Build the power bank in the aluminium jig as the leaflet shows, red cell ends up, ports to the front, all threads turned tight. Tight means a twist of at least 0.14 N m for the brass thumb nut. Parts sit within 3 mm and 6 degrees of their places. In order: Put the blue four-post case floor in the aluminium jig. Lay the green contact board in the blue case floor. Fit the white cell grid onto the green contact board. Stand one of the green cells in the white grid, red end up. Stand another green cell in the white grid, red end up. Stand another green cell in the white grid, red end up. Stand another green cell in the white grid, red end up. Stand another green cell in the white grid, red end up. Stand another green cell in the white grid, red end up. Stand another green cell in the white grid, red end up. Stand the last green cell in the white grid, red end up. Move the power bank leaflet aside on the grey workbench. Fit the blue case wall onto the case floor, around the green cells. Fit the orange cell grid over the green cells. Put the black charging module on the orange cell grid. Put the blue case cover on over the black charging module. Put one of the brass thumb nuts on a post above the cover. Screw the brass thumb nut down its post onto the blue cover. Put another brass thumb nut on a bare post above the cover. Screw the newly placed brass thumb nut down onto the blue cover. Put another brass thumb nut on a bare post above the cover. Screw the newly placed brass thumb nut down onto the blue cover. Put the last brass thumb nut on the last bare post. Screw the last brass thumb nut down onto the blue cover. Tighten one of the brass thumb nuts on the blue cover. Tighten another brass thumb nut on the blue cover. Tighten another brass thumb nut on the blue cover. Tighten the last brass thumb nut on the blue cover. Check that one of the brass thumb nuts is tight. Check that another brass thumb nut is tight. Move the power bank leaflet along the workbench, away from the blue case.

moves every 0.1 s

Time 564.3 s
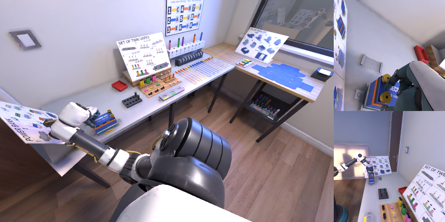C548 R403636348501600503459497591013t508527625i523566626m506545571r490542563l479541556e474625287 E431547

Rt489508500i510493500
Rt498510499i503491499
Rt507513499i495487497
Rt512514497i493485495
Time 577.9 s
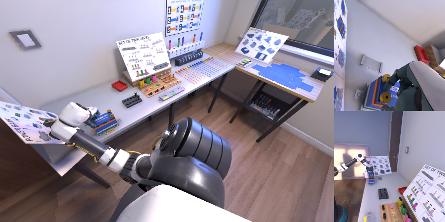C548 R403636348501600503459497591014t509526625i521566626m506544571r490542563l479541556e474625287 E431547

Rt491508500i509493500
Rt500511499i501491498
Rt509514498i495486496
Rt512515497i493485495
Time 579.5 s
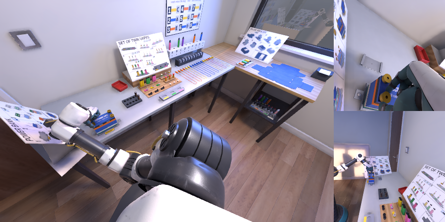C548 R403636348501600503459497591012t516528624i515564625m507545571r490542563l479541556e474625287 E431547

Rt495497500i504504500
Rt489501500i510500500
Rt485506500i514495500
Rt487507500i512493500
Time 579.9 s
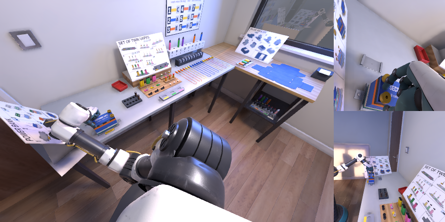C548 R403636348501600503459497591011t504529624i527564625m506545571r490542563l479541556e474625287 E431547

Rt495509500i504491499
Rt505512499i496488497
Rt511515498i492485496
Rt513509499i494489497
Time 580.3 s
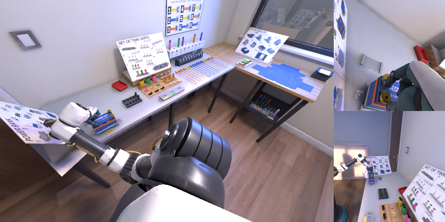C548 R403636348501600503459497591000t503537624i527556625m506545571r490542563l479541556e474625287 E431547

Ri495490497
Rt512509498
Rt512510497i494490495
Rt513511497
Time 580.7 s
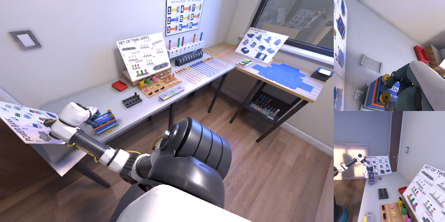C548 R403636348501600504459497591002t505534624i524558625m506545571r490542563l479541556e474625287 E431547

Rt513512496i494489495
Rt513513495i495488495
hold
Rt511516495
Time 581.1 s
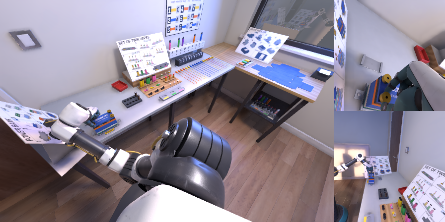C548 R403636348501600503459497591007t513531625i516561625m506545571r490542563l479541556e474625287 E431547

Rt504499500i499502500
Rt502497500i499505500
Rt501495500i499506500
Rt498496500i501504500
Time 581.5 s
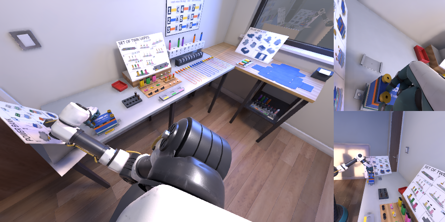C548 R403636348501600503459497591013t516527625i515566625m507545571r490542563l479541556e474625287 E431547

Rt491499500i507501500
Rt486504500i513497500
Rt485507500i513493500
Rt492508500i507492500
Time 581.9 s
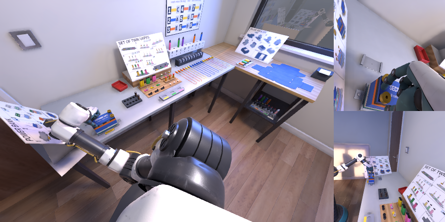C548 R403636348501600503459497591008t501530625i529562626m506544571r490542563l479541556e474625287 E431547

Rt502511499i499490498
Rt510514498i493486496
Rt512514497i493486495
Rt512508499i495490497
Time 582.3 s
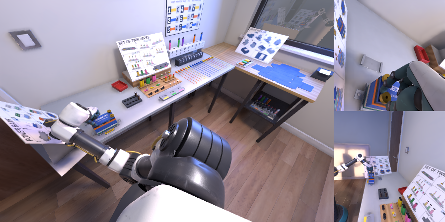C548 R403636348501600504459497591000t503536624i526556625m506544571r490542563l479541556e474625287 E431547

Ri496491497
hold
Rt511509498i496490496
hold
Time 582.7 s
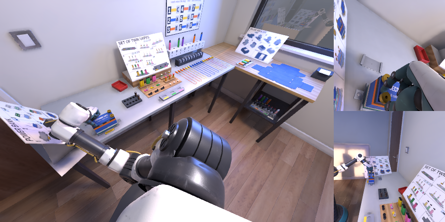C548 R403636348501600504459497591002t505535625i525557626m506545571r490542563l479541556e474625287 E431547

Rt511510498
hold
Ri496490496
hold
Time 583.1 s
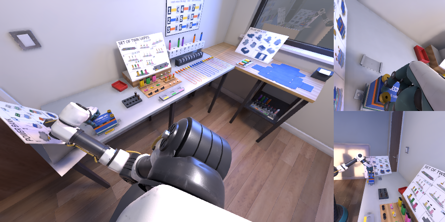C548 R403636348501600504459497591003t506534625i524558626m506545571r490542563l479541556e474625287 E431547

Rt505510497i497491496
Rt499502499i501499499
Rt496496500i504504500
Rt498495500i503505500
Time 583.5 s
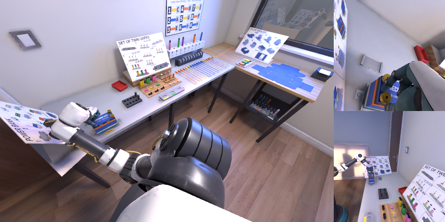C548 R403636348501600503459497591006t504532625i526561625m506544571r490542563l479541556e474625287 E431547

Rt502494500i498506500
Rt508495500i493505500
Rt510496500i490504500
Rt499500500i501500500
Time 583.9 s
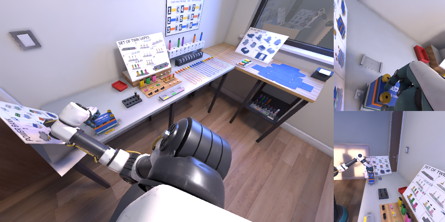C548 R403636348501600503459497591015t512526625i518567626m506544571r490542563l479541556e474625287 E431547

Rt501500500i499501500m500499502r500499501l500500501
Rt504500500i497501500m500499503r500499503l500498503
Rr500499503
Rt504508500i496497500
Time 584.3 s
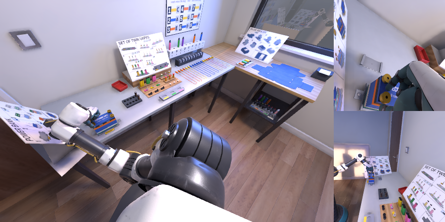C548 R403636348501600503459497591015t514526625i516568626m506543574r490540566l479539559e474625287 E431547

Rt501507500i498496500
Ri499495500
Rt500500499i500494500
R500499499i500496500
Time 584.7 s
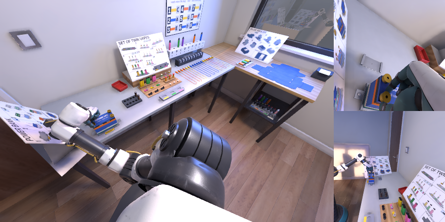C548 R403636348501600504459497591010t515529625i515563626m507543574r490540566l479539559e474625287 E431547

Rt501509498i501494498
Rt502516496i502490496m500500497r500500497l500501498
Rt502520495i502487495l501500497
Rt502518495m500500497r500500497l501501497
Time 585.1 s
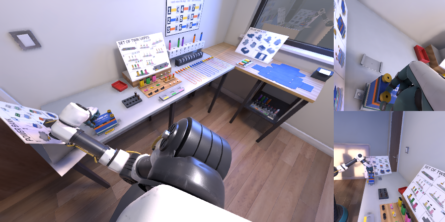C548 R403637348501600503459497591007t515531625i515563625m507544572r490540564l479539558e474625287 E431547

Ri502486496m500500497r500500497l501501498
Rm500500497r500500497l501500498
Rm500500497l500500498
Rm500500497r500500497l500500498
hold
Rm500500497r500501497l500501498
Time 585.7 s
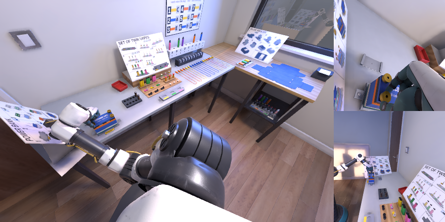C548 R403637348501600503459497591007t515531625i515563626m507544566r490540559l479540554e474625287 E431547

hold
Rm500500497l500501498
hold
Rm500501498r499501499l500501499
hold
hold
Rr500502499
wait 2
Rt501509497i502491497m500500501r500499501l500500501
Rt500497500i500503500m500500502r500498502
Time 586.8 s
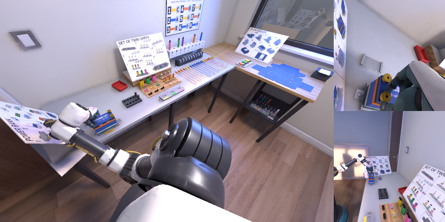C548 R403637348501600503459497591008t515531625i515563626m507545563r490543556l478542551e474625287 E431547

Rt499495500i501505500m500500503r500499503l500499502
Rt494497500i505503500r500499503l501499502
Rt489502500i510499500m500500502l501499502
Rt487506500i513495500m500500502r500500502
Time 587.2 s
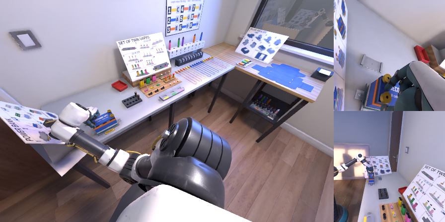C548 R403637348501600503459497591013t509527625i521566626m507545566r490541559l478541554e474625287 E431547

Rt490508500i509493500l500500501
Rt498509500i502491499m500500502r500500501l500500501
Rt507513499i495487497
Rt513515498i493485496r500500501
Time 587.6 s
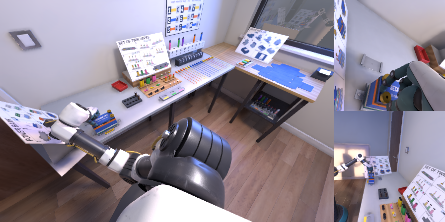C548 R403637348501600503459497591000t501537625i528557625m507545568r490541561l478541555e474625287 E431547

Rt514509499i495490497l501500501
Ri495490496
Rt513509498i495490495m500500501
Rt512511497i494489495
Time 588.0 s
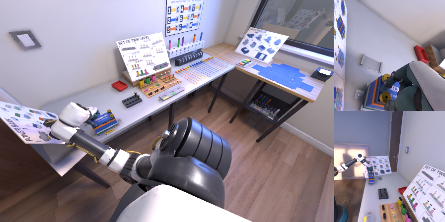C548 R403636348501600504459497591002t506535626i525558626m507545568r490542562l479541556e474625287 E431547

Rt512512496
Rt512513495i495488495
Rt511515495i496487495r500500501
Rt511516495
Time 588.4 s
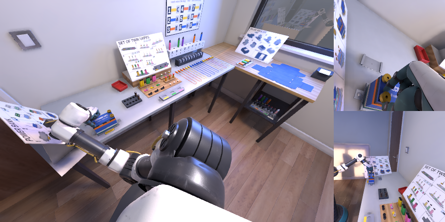C548 R403637348501600504459497591005t510532625i520560626m507545569r490542562l479541556e474625287 E431547

Ri499486495
Rt503499499i498502500
Rt502496499i498505500
Rt502495500i499506500
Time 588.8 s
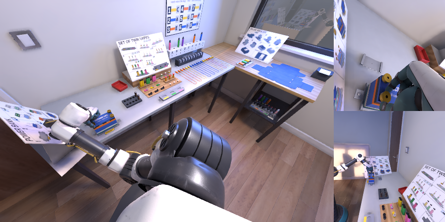C548 R403637348501600503459497591010t515530625i515564626m507545569r490542562l479541556e474625287 E431547

Rt497497500i502504500
Rt490500500i508500500
Rt486505500i513495500
Rt487507500i513493500
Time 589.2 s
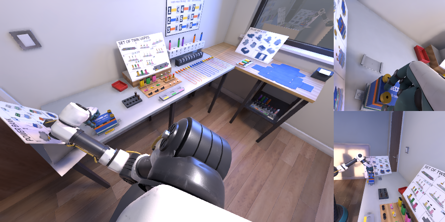C548 R403637348501600503459497591012t507528625i523566626m507545569r490542562l479541556e474625287 E431547

Rt494509500i506492499
Rt504512499i498489498
Rt511515498i493486496
Rt514509499
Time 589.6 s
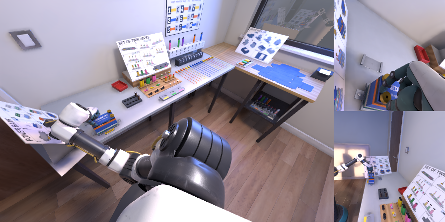C548 R403637348501600503459497591000t503538625i527556625m507545569r490542562l479541556e474625287 E431547

Ri495491497
Rt513508498i495491496
Rt512510497i494490495
Rt512511497i494489495
